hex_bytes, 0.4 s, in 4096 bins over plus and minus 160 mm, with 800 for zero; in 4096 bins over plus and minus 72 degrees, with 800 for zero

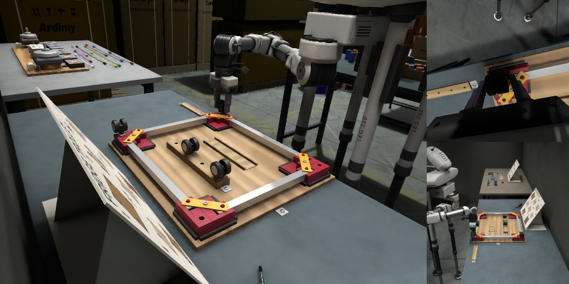R 49 366 1026, 1 100 0, 58 0 -81, 50. Base. Camera 420, 2 45 89, 100 -5 0

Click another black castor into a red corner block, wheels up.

8077FA696800800800816800800800
